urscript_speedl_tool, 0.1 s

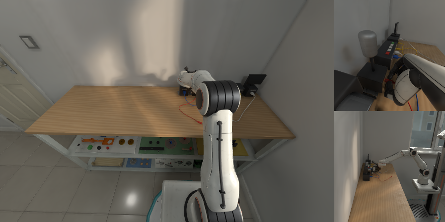R 253 575 781, 2 87 49, 100 1 -5, 0, tips 22 54 154, 26 79 157, 10 64 89, -14 61 80, -32 59 72. Base. Camera 614, 0 71 71, 100 0 0

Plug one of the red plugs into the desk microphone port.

speedl(in_tool([0.000, 0.000, 0.000, 0.00, 0.00, 0.00]), a=5)
rq_move(255)
set_thumb([-0.040, -0.110, 0.050])
set_index([-0.020, 0.110, 0.060])
set_middle([0.000, 0.000, 0.000])
set_ring([0.000, 0.000, 0.000])
set_little([0.000, 0.000, 0.000])
set_base([0.000, 0.000, 0.00])
